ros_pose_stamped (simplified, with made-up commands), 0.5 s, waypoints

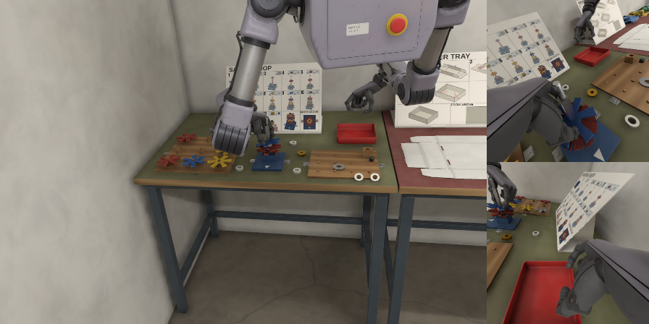R 482 -152 866, -34 22 -92, 62 78 -4, 21, tips 15 22 108, 23 71 109, 5 43 74, -11 40 66, -27 37 59. L 320 235 867, -23 -25 -94, -81 58 4, 18, tips 15 -23 124, 22 -67 125, 5 -45 63, -12 -43 56, -28 -40 51. Base. Camera -994 308 1494, 88 2 -47, -4 -99 -10
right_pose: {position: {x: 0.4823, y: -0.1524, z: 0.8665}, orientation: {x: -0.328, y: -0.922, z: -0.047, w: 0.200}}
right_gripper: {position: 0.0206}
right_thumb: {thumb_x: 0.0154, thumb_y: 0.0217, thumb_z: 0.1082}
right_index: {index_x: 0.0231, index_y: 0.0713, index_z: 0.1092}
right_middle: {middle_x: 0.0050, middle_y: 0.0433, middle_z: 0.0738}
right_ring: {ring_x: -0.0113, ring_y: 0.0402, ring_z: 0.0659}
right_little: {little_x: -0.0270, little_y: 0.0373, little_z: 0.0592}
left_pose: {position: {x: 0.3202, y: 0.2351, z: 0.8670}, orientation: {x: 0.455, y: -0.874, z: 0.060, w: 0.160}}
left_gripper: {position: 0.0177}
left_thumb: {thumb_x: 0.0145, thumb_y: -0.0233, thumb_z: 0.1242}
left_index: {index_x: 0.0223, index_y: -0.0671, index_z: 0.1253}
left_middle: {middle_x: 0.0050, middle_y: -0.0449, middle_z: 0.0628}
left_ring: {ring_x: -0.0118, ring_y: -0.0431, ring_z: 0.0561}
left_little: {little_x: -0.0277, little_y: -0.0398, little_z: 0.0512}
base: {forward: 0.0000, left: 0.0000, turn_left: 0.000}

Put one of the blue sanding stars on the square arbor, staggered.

right_pose: {position: {x: 0.4825, y: -0.1522, z: 0.8665}, orientation: {x: -0.328, y: -0.922, z: -0.047, w: 0.200}}
right_gripper: {position: 0.0210}
right_thumb: {thumb_x: 0.0148, thumb_y: 0.0209, thumb_z: 0.1085}
right_middle: {middle_x: 0.0050, middle_y: 0.0433, middle_z: 0.0739}
right_ring: {ring_x: -0.0116, ring_y: 0.0405, ring_z: 0.0652}
right_little: {little_x: -0.0273, little_y: 0.0377, little_z: 0.0589}
left_pose: {position: {x: 0.3214, y: 0.2359, z: 0.8728}, orientation: {x: 0.454, y: -0.874, z: 0.060, w: 0.160}}
left_gripper: {position: 0.0235}
left_thumb: {thumb_x: 0.0146, thumb_y: -0.0181, thumb_z: 0.1242}
left_index: {index_x: 0.0224, index_y: -0.0714, index_z: 0.1254}
left_ring: {ring_x: -0.0117, ring_y: -0.0432, ring_z: 0.0561}
left_little: {little_x: -0.0275, little_y: -0.0399, little_z: 0.0512}
base: {forward: -0.0002, left: 0.0000, turn_left: 0.000}
